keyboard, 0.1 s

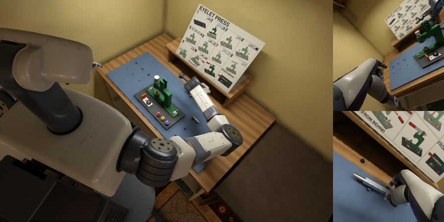R 234 896 651, 0 100 0, 75 0 66, 0, tips 14 36 124, 16 57 126, 7 45 63, -10 43 56, -22 41 51. L -349 740 662, 23 94 25, -64 34 -69, 71, tips 15 12 123, 15 -105 123, 6 -44 74, -10 -41 66, -22 -40 59. Base. Camera 961, 4 86 52, 100 -5 0

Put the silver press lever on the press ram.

R> a2 r4 thumb 2 0 0
